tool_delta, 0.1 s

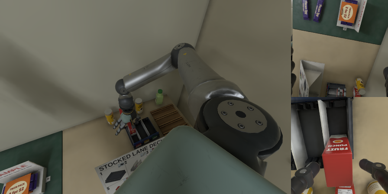R -92 689 392, 1 100 0, -89 1 -45, 58, tips 0 -38 144, 23 98 133, 0 37 147, -23 98 133. L -516 283 86, 0 100 0, -51 0 86, 126, tips 0 76 145, 23 -74 147, 0 -74 147, -23 -74 147. Base. Head -46 47. Camera 799, 0 74 68, 100 0 0

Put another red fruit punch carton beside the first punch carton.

R500500488500500500501t500500500i500504496m500500500r500504496 L500500500 B500500500
